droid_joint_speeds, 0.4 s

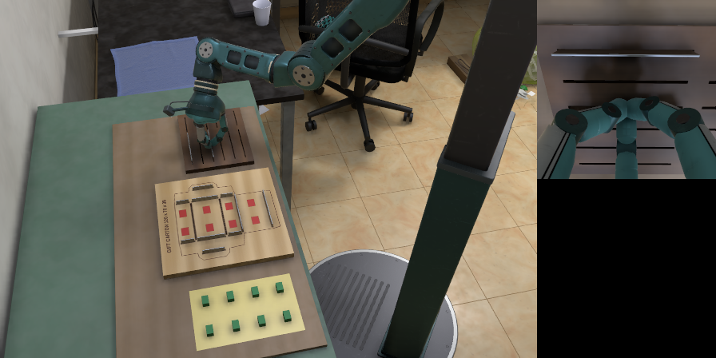R joints -1 27 62 40 -95 83, 515 79 42, 0 0 -100, 17 -99 0, 0, tips 0 -6 153, 6 4 152, -9 5 152. Torso joints 766. Base. Camera -134 980 1016, 33 -62 -71, -89 -46 0

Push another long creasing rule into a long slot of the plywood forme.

[-0.01, -0.03, 0.21, 0.01, -0.13, 0.12, 0.86, 0.000, 0.008, -0.008, -0.010, -0.005, -0.010, 0.010, -0.006, -0.009, 0.000, 0.000, 0.000, 0.000]
